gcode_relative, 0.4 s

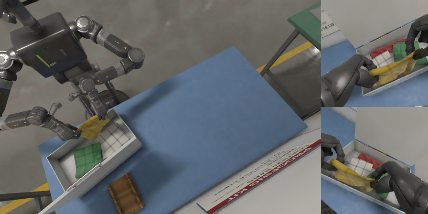R 456 -94 1050, -11 26 -96, 98 18 -6, 1, tips 15 39 124, 23 54 125, 6 55 124, -10 43 56, -22 42 51. L 430 42 1037, -1 -28 -96, -98 -18 7, 3, tips 15 -37 123, 23 -55 125, 6 -55 124, -10 -43 56, -22 -41 51. Base. Camera 943 236 2019, -36 14 -92, 49 87 -6

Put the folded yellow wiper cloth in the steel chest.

T1 G91 G1 X0.0 Y-0.6 Z-4.9 A0.0 B0.2 C0.0 S0.2
T2 G91 G1 X0.1 Y0.3 Z-4.9 A0.0 B0.0 C0.0 S0.0
